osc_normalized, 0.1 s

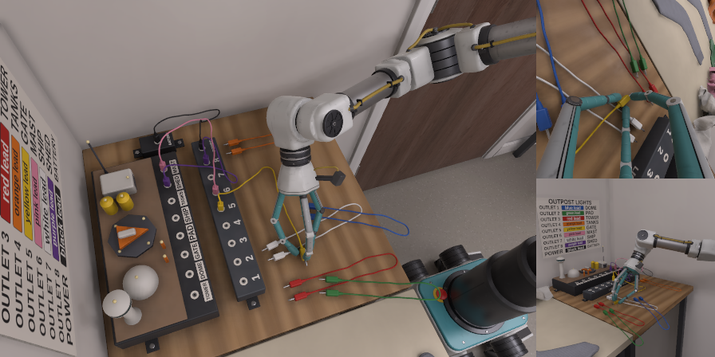R 555 -195 16, 6 63 -78, 90 30 31, 20, tips 0 -16 199, 14 8 199, -14 9 199. Base. Camera 756 39 802, -20 -47 -86, -95 32 5

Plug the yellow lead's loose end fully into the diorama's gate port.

[0.000, 0.000, 0.000, 0.000, 0.000, 0.000, 0.78, 0.000, 0.011, 0.000, -0.009, -0.007, -0.001, 0.011, -0.007, 0.000, 0.000, 0.000, 0.000]
